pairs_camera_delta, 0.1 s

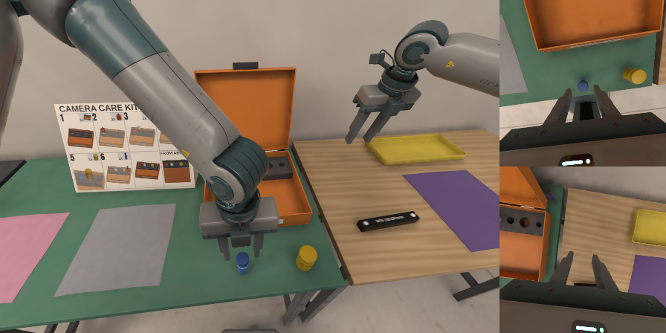R 326 -85 598, -2 57 82, 99 -7 7, 47. L -18 190 445, 0 72 69, 99 -7 7, 55. Base. Head 0 44. Camera 561, 0 -72 -69

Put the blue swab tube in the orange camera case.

R: position x=+0 y=+0 z=+0 | L: position x=+1 y=+16 z=+15 | base forward=+0 left=+0 turn_left=+0.0 | head pan=-0.1 tilt=-0.2
